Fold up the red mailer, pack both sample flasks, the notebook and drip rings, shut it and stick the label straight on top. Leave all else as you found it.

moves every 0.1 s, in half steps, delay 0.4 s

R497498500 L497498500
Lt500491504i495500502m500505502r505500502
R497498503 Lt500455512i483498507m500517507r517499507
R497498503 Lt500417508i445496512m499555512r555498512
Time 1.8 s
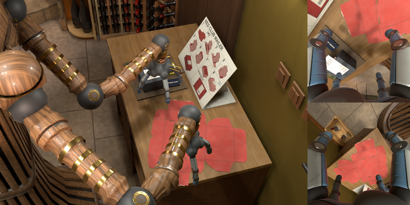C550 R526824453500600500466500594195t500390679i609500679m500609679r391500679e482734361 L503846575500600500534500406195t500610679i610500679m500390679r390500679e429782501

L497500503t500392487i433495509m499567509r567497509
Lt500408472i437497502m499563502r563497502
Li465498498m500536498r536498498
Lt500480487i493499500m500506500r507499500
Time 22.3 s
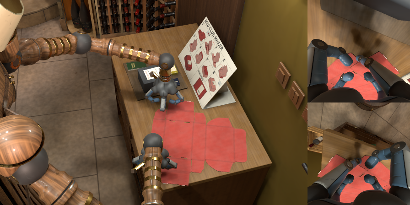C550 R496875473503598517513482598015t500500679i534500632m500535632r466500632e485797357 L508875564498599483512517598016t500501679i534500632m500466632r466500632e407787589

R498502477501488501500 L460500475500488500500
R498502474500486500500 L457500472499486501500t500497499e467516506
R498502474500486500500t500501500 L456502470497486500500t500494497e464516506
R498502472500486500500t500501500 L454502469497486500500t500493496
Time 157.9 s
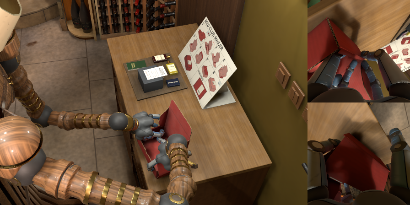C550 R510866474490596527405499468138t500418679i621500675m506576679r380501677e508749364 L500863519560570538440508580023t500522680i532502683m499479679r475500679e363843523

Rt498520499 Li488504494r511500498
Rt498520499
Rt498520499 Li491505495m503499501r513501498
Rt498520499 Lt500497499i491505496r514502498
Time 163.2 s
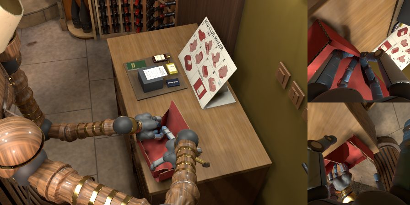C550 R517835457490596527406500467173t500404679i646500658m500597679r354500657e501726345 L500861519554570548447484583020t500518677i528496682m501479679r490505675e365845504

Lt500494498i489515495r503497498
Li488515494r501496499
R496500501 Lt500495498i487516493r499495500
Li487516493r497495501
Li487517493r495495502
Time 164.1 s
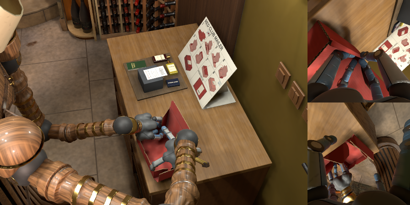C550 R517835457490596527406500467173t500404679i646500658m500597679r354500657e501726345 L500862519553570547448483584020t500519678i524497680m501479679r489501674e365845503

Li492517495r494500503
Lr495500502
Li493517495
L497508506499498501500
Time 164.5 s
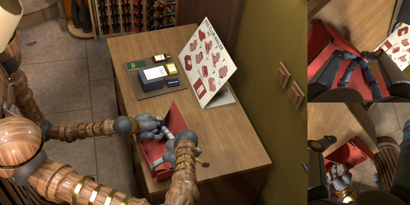C550 R517835457490596527406500467173t500404679i646500658m500597679r354500657e501726345 L500862519553570548448483584022t500520679i519499678m501479679r483498677e365845503

L496516507497496500500r497500502
L494522508497494497500i494517496r497500501
L494526508494494497500i495517497
L497526508494494497500i499516499m499500500r501500500
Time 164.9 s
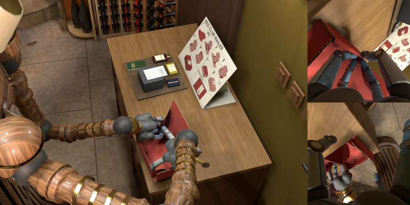C550 R517835457490596527406500467173t500404679i646500658m500597679r354500657e501726345 L500862519553570548448483584022t500521679i519500678m501479679r479499679e365845503

L497532508493492498500t500489495i502515500r503499499e499498499
L498532507493492501500t500488494i504515501r505499499e496500487
L500530508494496503500t500486494i507514503r507499499e499502482
Lt500485493i509513504r509499499e498502474
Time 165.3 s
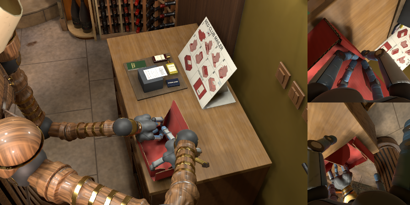C550 R517835457490596527406500467173t500404679i646500658m500597679r354500657e501726345 L500863519553570548445486582026t500525681i514501675m501479679r475500680e365845508

R500498503 Lt500484492i511513504r510499498
L500528508t500483492i512513505r511498497
Lt500482491i514512506r512498497
Lt500482491i516512507r513498497
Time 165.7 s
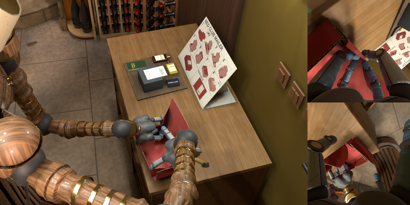C550 R517835457490596528406500467173t500404679i646500658m500597679r354500657e502726345 L500864519555568549441490580027t500526681i512503674m500479679r472501680e365844512

R500498503 Lt500481490i518512507r514499496
Li519512508r515500495
Lt500481490i518513507r516501495
Lt500481490i516513506r517502494
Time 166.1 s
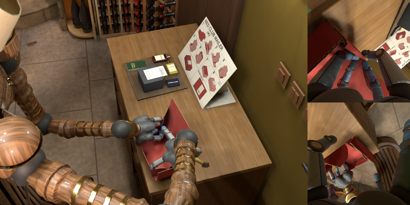C550 R517835457490596527406500467173t500404679i646500658m500597679r354500657e502726345 L500864519555567549441490580026t500525681i512502674m500479679r473500680e364844513

Li514513505r518502494
Lt500481489r519503493
Lt500480489r520503493
Lr520504492
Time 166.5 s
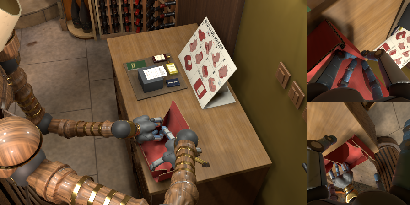C550 R517835457490596527406500467173t500404679i646500658m500597679r354500657e502726345 L500864519556567549441490580025t500523680i520500679m500479679r474498681e364844513

Lt500480489i511514504r520505492
Li510514503r521506491
Rt500499500i498500502m500501500r502500502 Lt500480488r521506490
Rt500495500i489500508m500504500r511500508 Li509514503r522507490
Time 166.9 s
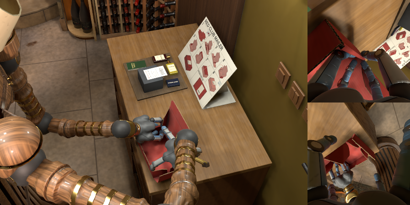C550 R517835457490596527406500467173t500404679i646500658m500597679r354500657e502726345 L500864519556567549441491580024t500522680i523500680m500479679r475497681e364844514

Rt500491500i476500516m500509500r524500516 Lt500479488r523507489
Rt500490500i469500518m500511500r531500518 Li508514503r523508489
Ri475500513m500509500r525500513 Li507514502r524508488
Rt500495500r515500507 Lt500479487r525509487
hold
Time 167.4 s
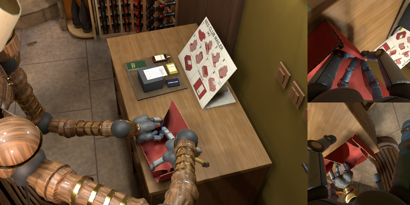C550 R517835457490596527406500467179t500400679i639500663m500599679r361500663e502726345 L500864519556567549441491580024t500522679i523500680m500479679r475497681e364844514

Rt500499500 Lt500478487i506515502r526510486
Lr527510486
Rt500501500i499500500m500499500r501500500 Li505515501r527511485
R500502500501510504500t500506500i493500500m500493500r507500500 L498524510494498508500i504515501r528511485
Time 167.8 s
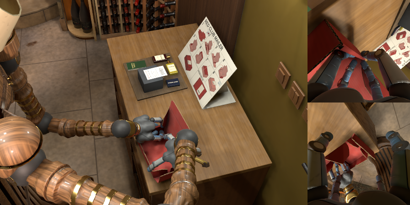C550 R517835457490596527406500467195t500391679i611500678m500610679r389500678e502726345 L500864519556567548441491580024t500522679i523499680m500479679r475497681e364844514

R504504496504522510500t500511500i488500500m500488500r512500500 L497516508488500505500t500477487r529511484
R506504492505530514500t500511500i488500500m500489500r511500500 L496510507482502501500i503515501r529512484
R505504490505532514500t500508500i488500500m500489500r511500500e488514476 L494506508476504498500r529512483
R502504490505532514500t500506500i488500500m500489500r511500500 L491506505472508496500t500478487i501514500r529513483e484490562
R502504490505532514500t500505500i488500500m500489500r511500500 L490506504469512493500i500514499r529513482e479492566
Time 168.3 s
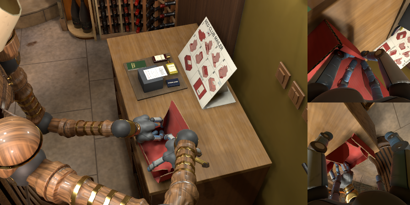C550 R517835457490595528405499470195t500392679i608500679m500608679r392500679e501727345 L500864519556568548442491581023t500522679i523500680m500479679r475497681e364844514

R503506489505532514500t500506500i488500500m500489500r511500500 L490508501476510498500i499513498e483496543
R503504489507530513500t500507500i488500500m500489500r511500500 L493510498486504502500i498513498e495496510
R503504489507530513500t500508499i488500500m500489500r511500500 Li496513497e503500492
R505506487505532514500t500508499i488500500m500489500r498499500 Lt500482489i494512496
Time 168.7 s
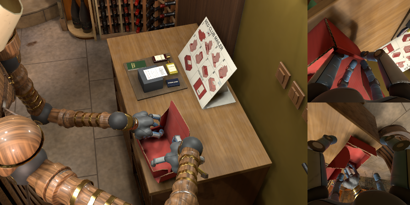C550 R519836455487593535401489493168t500405679i592500679m500593679r407500679e499730339 L499863520562571535445507583021t500520679i525501681m500479679r478498680e361842529

R505508490505532514500t500509500i488500500m500489500 Li493512496r525508485
R505508490505532514500t500509500i488500500m500488500e488516484 Li492512495r524507485
R503506492504532516500t500510500i488500500m500488500e489510485 Lt500483490i491512495r524507486
R503506489504532516500t500509500i488500500m500488500e486514483 Li489511494
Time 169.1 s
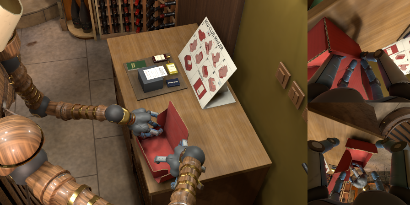C550 R520837453486590542404478516146t500413679i577500679m500579679r419501679e495734333 L499863520566571525449517584020t500519678i527501682m500479679r481502678e358841536

R502506490505532514500t500510500i488500500m500488500e485512481 Li488511494r523506487
R502506490505532514500t500511500i488500500m500487500r500499500e485510481 Lt500484491i487511493
R503504492505532514500t500512500i488500500m500487500e485508481 Li487511493r523505487
R503504492505532514500t500512500i488500500m500487500e485508481 Lt500485491i486511492r523505488
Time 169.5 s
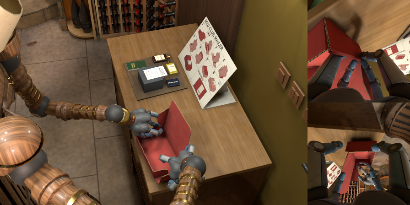C550 R521838450487586549414466538121t500425679i563500679m500566679r414501679e491737328 L499863520566571525449517584020t500519678i527501681m500479679r481502678e358841536

R505504490505532514500t500512500i488500500m500487500e485508484 Li485510492e508502488
R502506490505532514500t500512500i488500500m500487500e485510484 Lt500485492i484510491r522504488
R502504490505532514500t500512500i487500500m500487500e488502487 Lt500486492i484510491
R502504490505530514500t500512500i487500500m500487500e489502488 Li483510491r522503489
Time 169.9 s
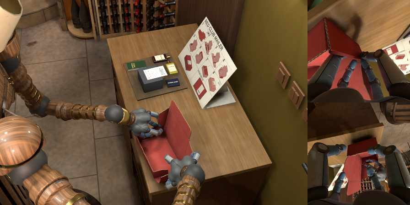C550 R522840448491583555430455556093t500438679i549500679m500551679r415501679e488739323 L499863520566571525449517584020t500519678i526501681m500479679r481502678e358841536

R503504492505530514500t500512500i487500500m500486500e490502490 L497512497t500486492i483510491r521503489
R503506492505532514500t500512500i494500499m500493499e492498491 Lt500487492i482510490r521502489
R503504492507532513500t500512500i494500499m500493499e492494491
R502504490507532513500t500512500e495488494 Lt500487493i482509490r521501489
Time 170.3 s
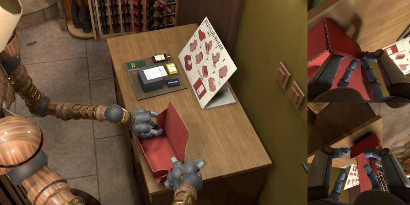C550 R523841446496580560452445569062t500454679i535500679m500536680r415500679e484739319 L499863520566571525449517584020t500519678i525501680m500479679r481503678e358841536

R502506490505532514500t500502499i495500498m500494498r505500500e497488497 Lt500487493i481509490r520501489
R500508492505530514500t500509495i482500492m500482492r522500500e500488500 Lt500488493r520500489
R500522500514524509500t500505500i499500500m500499500r504500500e490526493 Li481509490r520500490
R500542508523516501500t500502501m500504502r504500500e466590475 Li482509490r520499490
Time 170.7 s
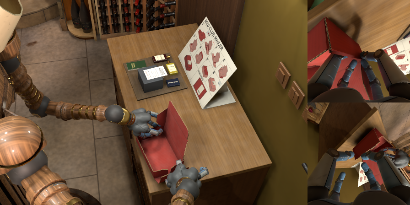C550 R525842444502577564476438575035t500469679i524500679m500524679r414500679e482738317 L499863520565571525449517584021t500519678i524501680m500479679r481503678e358841536

R497552511524506494500t500500503i508500504r503500500e445630467 Lt500488494r519499490
R497548514522496488500r511500500e436644478 Lt500489494i483509490r519498490
R497544517522492485500r512500500e430642489
R497546517522492485500t500501500r512500500e424640500 Lt500489494
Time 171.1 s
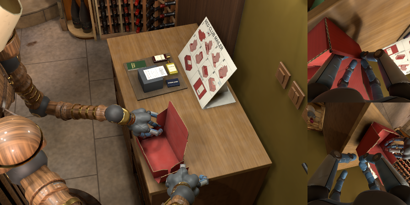C550 R526845443509573568500432573014t500479676i513500675m500512675r427500679e481738316 L499863520565571525449517584021t500519678i522500679m500479679r481503678e358840536

R497546517520492487500r512500499e425634513 Lr518497490
R497540517517492486500r513500499e434616523 Lt500490495
R497522511510496490500r513500499e463566519 Li484510490r518496491
Rr512500500e490520507
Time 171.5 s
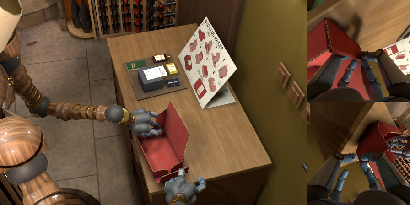C550 R526855446513559580494420560022t500479679i520500679m500520679r433500679e467767310 L499863520565571525448517584021t500520678i520500679m500479679r481503678e358841536

Rr511500500 Lt500491495r517495491
Rr511500500
Rr511500500 Lt500492495
R499500501r511500500 Lr517494492
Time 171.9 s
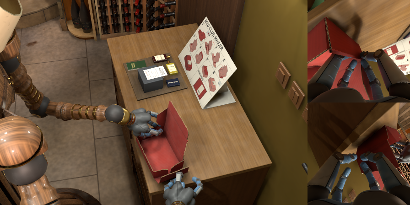C550 R525863449513547587484414549022t500479679i520500679m500521679r448500678e454791314 L499863520565571525448517584021t500519678i520500678m500479679r480502678e358841536

R497500500r511500500 Li485511491
Rr512500500 Lt500492496
Rr512500500 Lt500493496r516493492
Rt500508496i489500494m500488494r509500495
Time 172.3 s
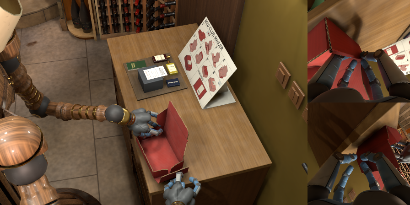C550 R525863449514547587484414549021t500479679i520500679m500521679r461500679e454791314 L499863520565571526448517584021t500519678i520499678m500479679r480502678e358841536

Rt500500499i501500500m499500500r505500500 Li486511492
Rt500498500i502500501m500502501 Lt500493497r516492493
Re493510504 Lt500494497
Re480528508 Lr515491493
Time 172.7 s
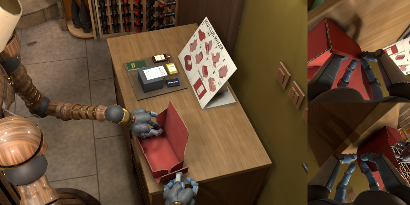C550 R525863449514547587484414549021t500479679i520500679m500521679r474500679e454791314 L499863520565571526448517584021t500520678i520500678m500479679r480502678e358841536

Re470540512
Re464544514 Lr515490493
Re464546517 Lt500495497
Re464548520 Li487511492
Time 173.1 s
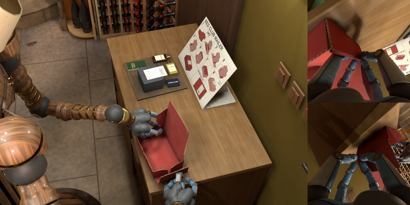C550 R525863449514547587484414549020t500479678i520500678m500520678r479500679e453792314 L499863520565571526448517584021t500520679i520500678m500479679r480502678e358841536

R499498501e464548526 Lr514490493
Re464548528 Lr514489493
Re464548531 Lt500495498i487512493
Re465548536 Lt500496498
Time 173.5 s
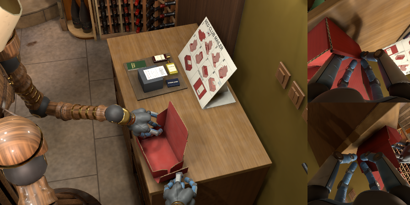C550 R525863449514547587484414549021t500479678i520500679m500520679r479500679e445801317 L498863520565571526448517584021t500520678i520500678m500479679r480502678e358841536

Re466546540 Lr514488493
Re472540537 Lr513488493
Lt500496498i488512493
hold
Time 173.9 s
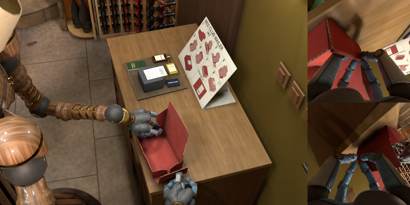C550 R525863449514547587484414549021t500479678i520500679m500520679r479500679e436812322 L498863520565572526448517584021t500520678i520500678m500479679r480502678e358841535

Lr513490493
Lt500497498r513493494
Li490510493
R498498504 Lt500497499i490510494r512495495
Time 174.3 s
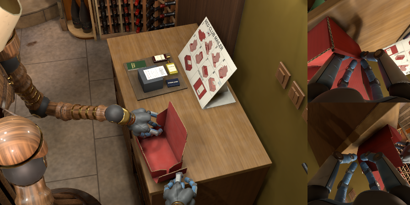C550 R525863449514547587484414549021t500479678i520500679m500520679r479500679e430819329 L498863520565572526448517584021t500520678i520500679m500479679r480499678e358841535

R495506524501494501500 L499514499
R491512549503490500500 L499518499r512496494
R487504556503494500500 Li491509495r512497495
R483490552500498500500 Lr512498495
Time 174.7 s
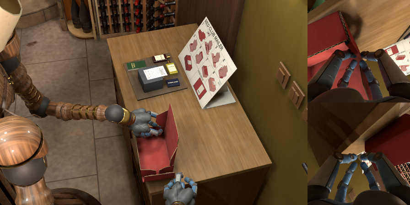C550 R525863449514547587484414549021t500479678i520500679m500520679r479500679e430819329 L499863520565572525448518584022t500520678i519501678m500479679r480496678e358841535

R480482546496502498500i505498503 Li492509495r512499495
R480476540492506497500i507498504
R482476533488510492500i509499504 Li493508496r512500495
R483478529483512488500i509501504
